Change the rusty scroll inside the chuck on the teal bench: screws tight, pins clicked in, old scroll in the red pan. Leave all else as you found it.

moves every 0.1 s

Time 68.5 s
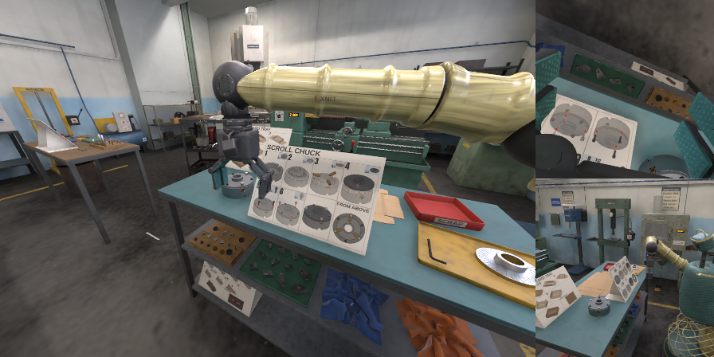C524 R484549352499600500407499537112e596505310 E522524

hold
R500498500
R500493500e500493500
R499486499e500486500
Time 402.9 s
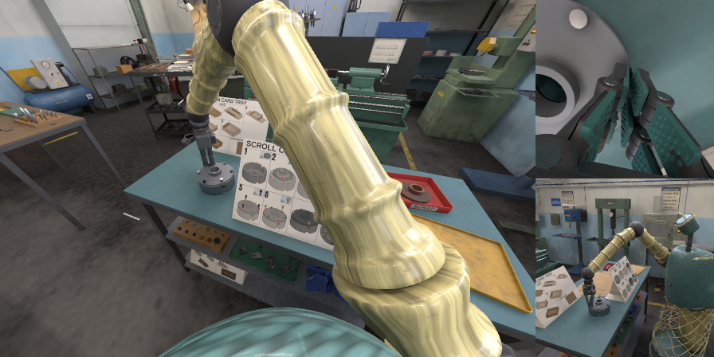C540 R431615423497600500474499597006e492494339 E480540

R500500500500493500500
hold
hold
R500500500500500500500
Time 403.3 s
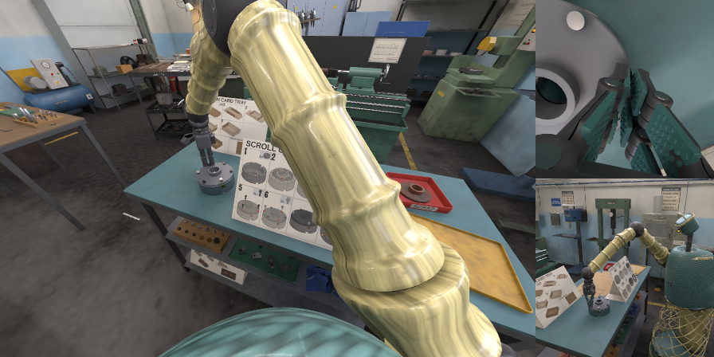C540 R431615423497600500468499595005e492494339 E480540

hold
R500500500500500500518
hold
hold
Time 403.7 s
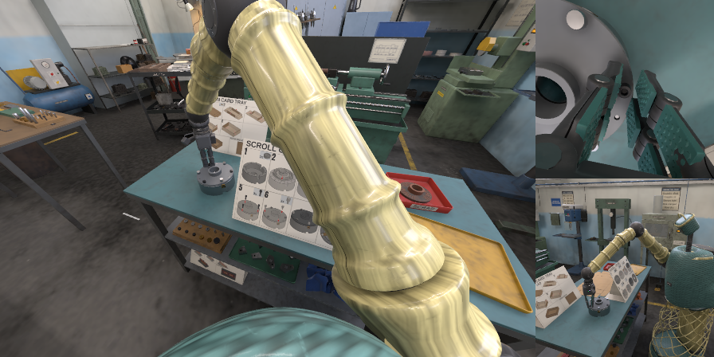C540 R431615423497600500468499595024e492494339 E480540

hold
hold
hold
R500489499
R499479496500500500476e506489493
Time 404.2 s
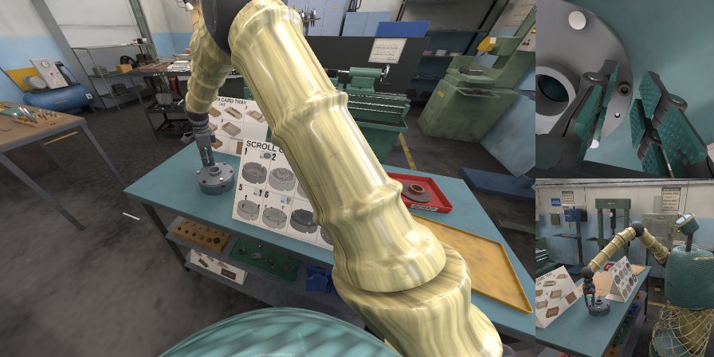C540 R431612422497600500469499595024e493494338 E480540

R493477482e502484485
R487484468e496482477
R483498463e490487478
R485510468
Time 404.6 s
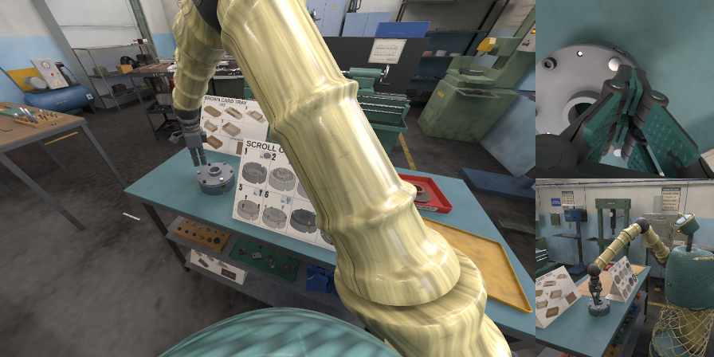C540 R426608410497600501468499595000e491487331 E480540

R492516482
R497516493
R499514499
R500510500
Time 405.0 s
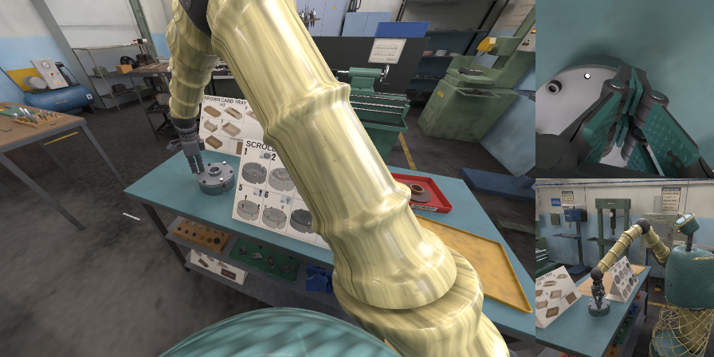C540 R424613407497600500469499595000e488488329 E480540

R500509500
hold
hold
R501498501
R504486503
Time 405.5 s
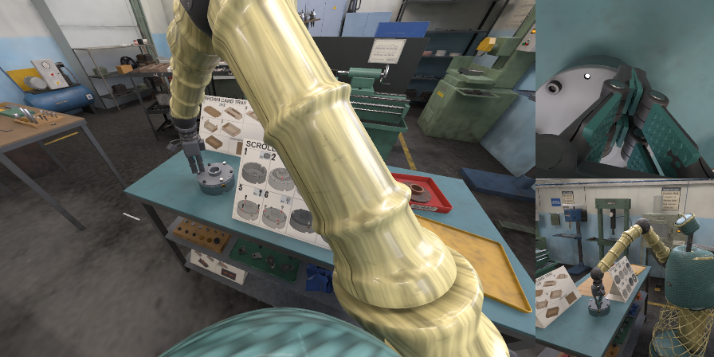C540 R424613407497600501469499595000e488488329 E480540

R517477512
R531476521
R541487528e529494515
R543499531e529499519
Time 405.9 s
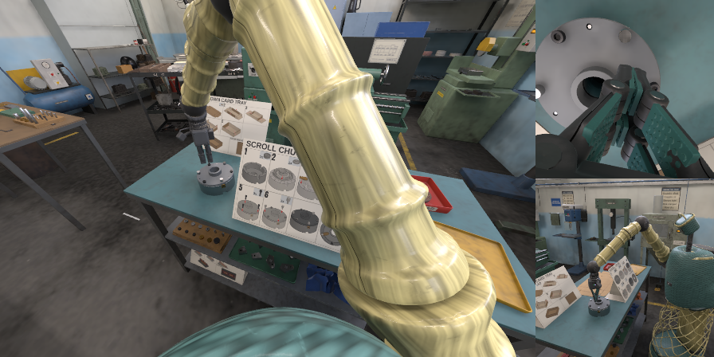C540 R434605413497600500468499595000e497484332 E480540

R537510527e522505520
R530517521
R518520513
R507518505
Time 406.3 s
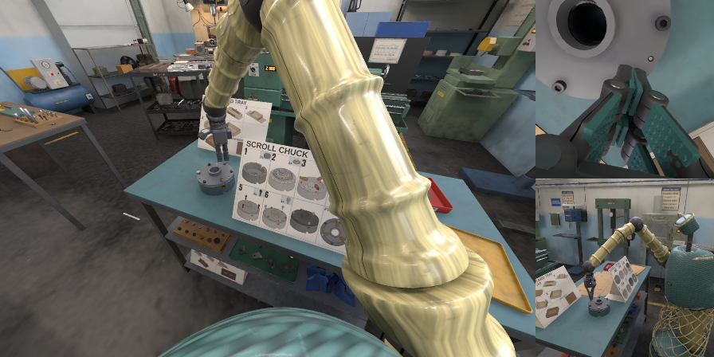C540 R449611424497600500469499595000e504487339 E480540

R501514500
R499510499
R500511500
R500511500
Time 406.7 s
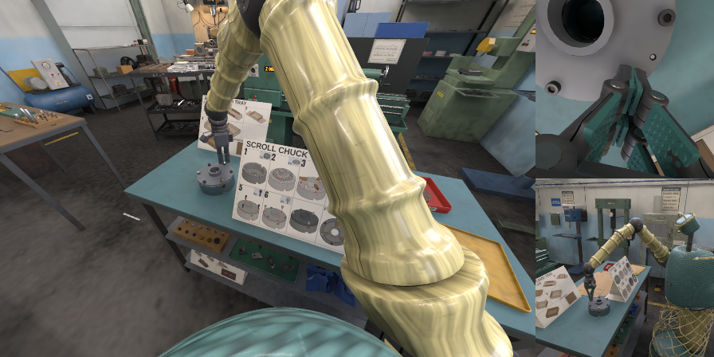C540 R449613425497600500469499595000e504489341 E480540

hold
hold
R500499499
R501488495
R502479479
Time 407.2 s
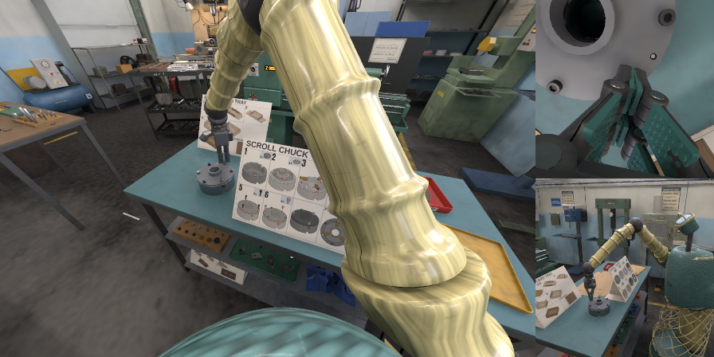C540 R450612424497600500469499595000e504487338 E480540

R504475461e508471471
R505484450e508470467
R505497449e504475469
R504509454e500483476
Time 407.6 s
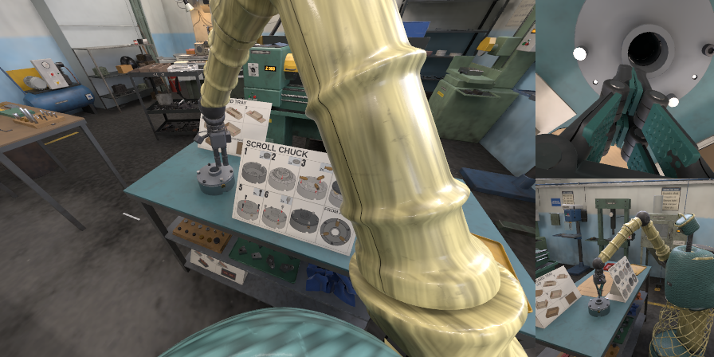C540 R452605405497600501469498595000e507475325 E480540

R503516461e497490484
R501519476e495499495
R500518491e495504504
R500516498e496506507
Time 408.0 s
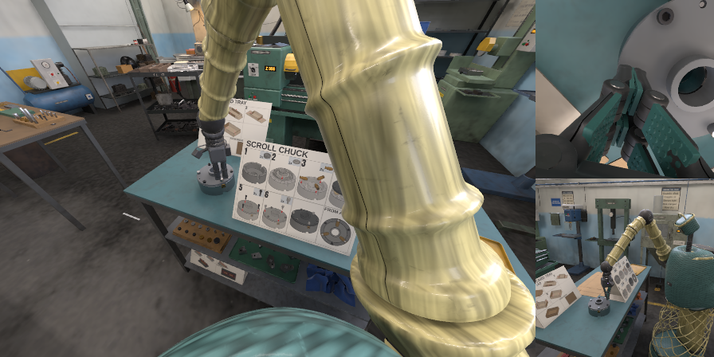C540 R452612394497600501469498595000e505473322 E480540

R500512500e497505506
R500511500e497506505
Re497505504
hold
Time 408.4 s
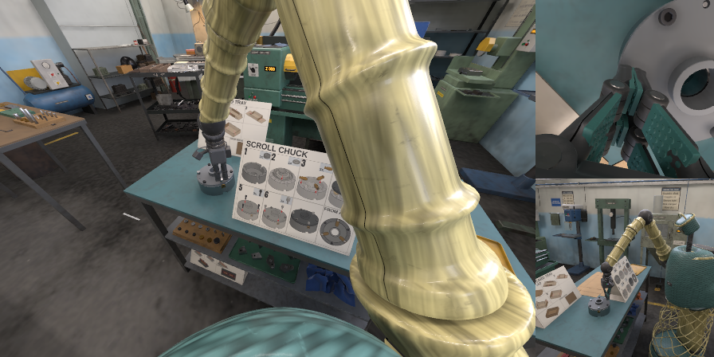C540 R452613394497600501469498595000e505474323 E480540

hold
R500501500
R501489499
R501472494
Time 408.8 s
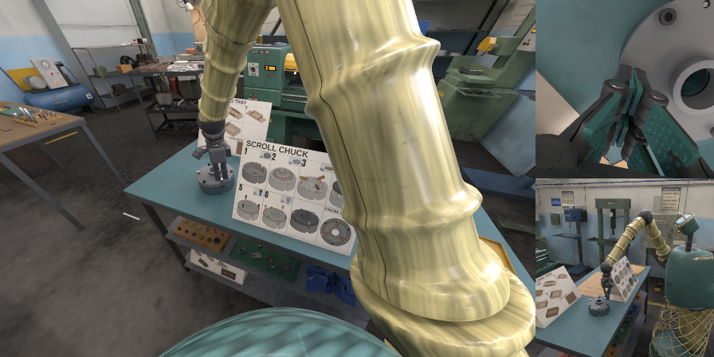C540 R453612393497600500469499595000e506473321 E480540

R501458486500500500540
R501456478500500500540e515477469
R501460473500500500540e515477467
R501463470500500500540e514479465
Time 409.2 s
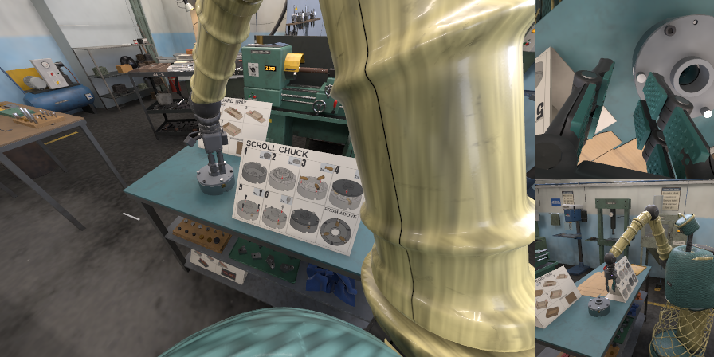C540 R453594385497600501469498595040e511463308 E480540

R501465470499500500540
R500471474499500500540
R500480482499500499535
R500490491
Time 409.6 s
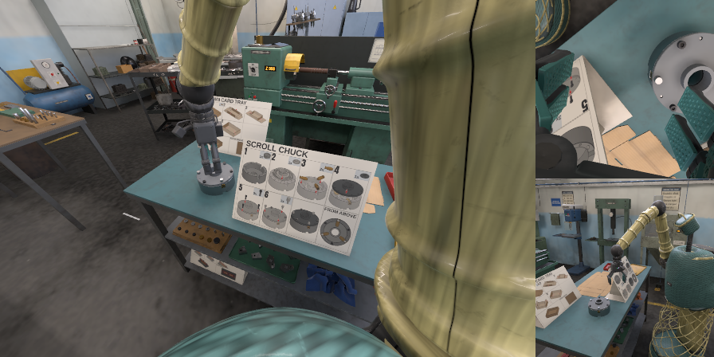C540 R453582376497600501469498595097e515457295 E480540

hold
hold
hold
R500500499
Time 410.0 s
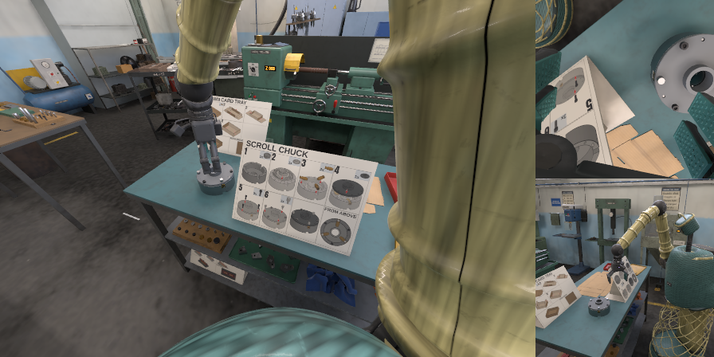C540 R454581374498600500469499595112e516456294 E480540

hold
hold
hold
hold
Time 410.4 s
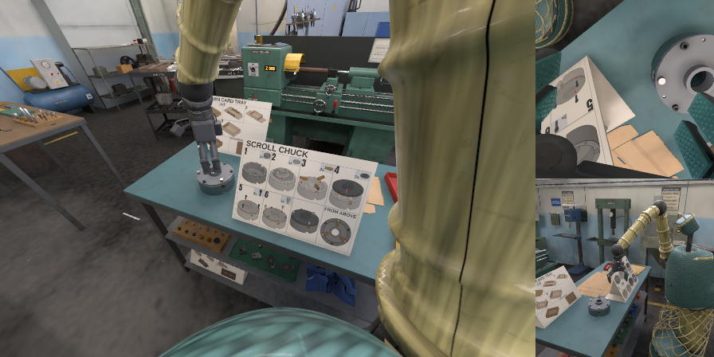C540 R454581374498600500469499595112e516456294 E480540

hold
hold
hold
hold
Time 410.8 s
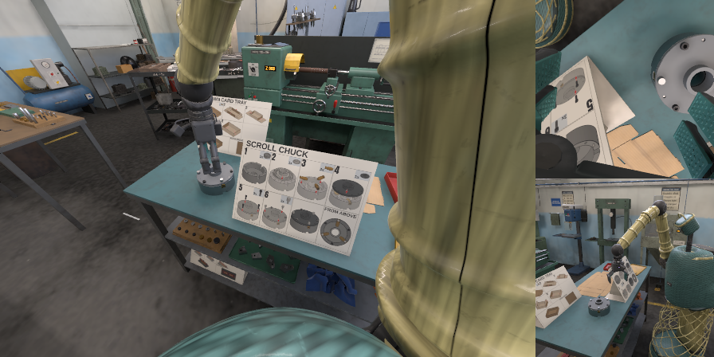C540 R454581374498600500469499595112e516456294 E480540

done
